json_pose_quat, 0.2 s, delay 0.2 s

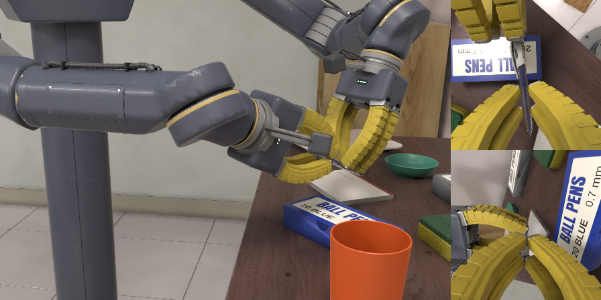R 656 177 116, -13 90 -42, -2 -43 -90, 0. L 630 243 84, 6 -42 -91, -99 -15 0, 7. Camera 1186 -304 327, -82 50 -28, 51 86 0
{"right": {"position": [0.656, 0.177, 0.116], "rotation": [0.535, -0.842, -0.029, 0.061], "gripper": 0.000}, "left": {"position": [0.630, 0.243, 0.084], "rotation": [0.141, 0.741, -0.635, 0.163], "gripper": 0.007}}

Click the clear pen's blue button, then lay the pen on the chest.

{"right": {"position": [0.657, 0.167, 0.120], "rotation": [0.535, -0.842, -0.028, 0.061]}, "left": {"position": [0.630, 0.242, 0.084], "gripper": 0.002}}
